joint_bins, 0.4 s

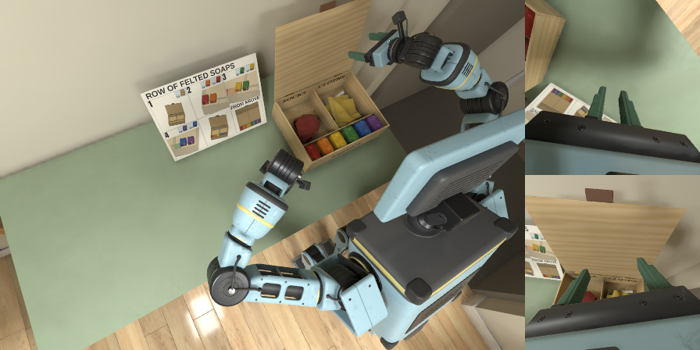R joints 149 33 -85 85 73 -78 35, 672 -176 1203, 78 5 -63, 22 -96 19, 84. L joints 146 58 -86 116 -75 102 84, 452 276 1046, 15 0 -99, -41 91 -6, 24. Torso joints 342. Base. Camera 290 486 1868, 22 -23 -95, -49 -87 10

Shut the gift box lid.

125 102 123 93 92 155 164 194 128 128 128 128 128 128 128 56 129 128 128 128
